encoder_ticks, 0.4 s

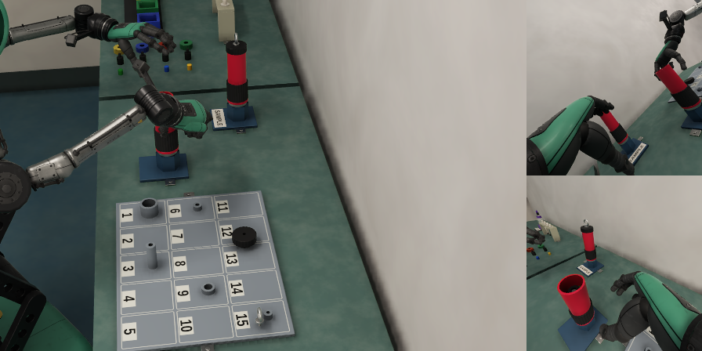R joints -10 24 18 114 51 -64 15, 439 -297 148, 12 53 -84, 98 -21 1, 63, tips 15 8 124, 24 86 126, 7 86 125, -10 40 66, -22 39 59. L joints 30 7 -16 63 95 -57 -86, 571 -13 157, 27 -66 -70, -26 65 -71, 96, tips 15 12 123, 21 -106 124, 4 -106 125, -12 -107 122, -28 -104 102. Torso joints 342. Base. Camera -525 -1660 1184, 54 61 -58, 75 -67 0
1929,2317,2252,3347,2634,1320,2223,63,15,8,124,24,86,126,7,86,125,-10,40,66,-22,39,59,2392,2123,1865,2769,3126,1398,1067,96,15,12,123,21,-106,124,4,-106,125,-12,-107,122,-28,-104,102,342,0,0,2048

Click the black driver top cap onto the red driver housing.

1914,2392,2309,3295,2562,1290,2226,63,15,7,124,24,86,126,6,86,125,-10,40,66,-21,39,59,2392,2123,1865,2769,3126,1398,1068,96,15,12,123,21,-106,124,4,-106,125,-12,-107,122,-28,-104,102,342,0,0,2048
